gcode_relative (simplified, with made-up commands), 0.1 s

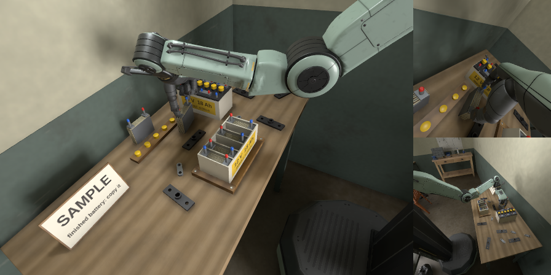R 702 107 99, 0 0 -100, 20 -98 0, 45, tips 20 13 149, 20 100 150, 8 54 76, -14 51 68. Base. Camera 279 571 539, 42 -58 -70, -85 -52 -9

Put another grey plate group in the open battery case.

G91 G1 X0.0 Y0.0 Z1.7 A0.0 B0.0 C0.0 S29.5
